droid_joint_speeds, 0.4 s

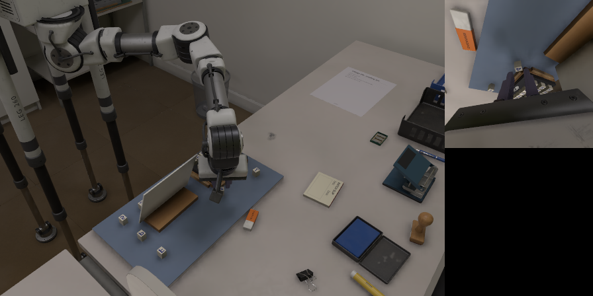R joints -33 98 101 81 -99 -102 5, 776 -5 811, -24 28 -93, -78 -63 0, 21. Torso joints 545. Camera 1153 -535 1494, -44 62 -65, 81 58 1

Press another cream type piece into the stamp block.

[0.00, -0.08, 0.04, 0.01, 0.06, 0.05, -0.02, 0.81, 0.000]
